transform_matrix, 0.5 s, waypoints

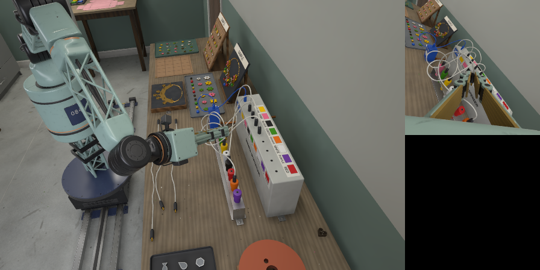R 1026 88 254, 15 92 -35, 87 5 49, 11. Camera 1434 -450 844, -51 55 -66, 77 63 -7
matrix: -0.467 0.872 0.147 1.026 0.380 0.047 0.924 0.088 0.798 0.488 -0.353 0.254; gripper: 0.011

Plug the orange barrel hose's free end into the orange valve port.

matrix: -0.013 0.924 0.383 1.102 0.042 -0.382 0.923 0.141 0.999 0.028 -0.034 0.247; gripper: 0.000
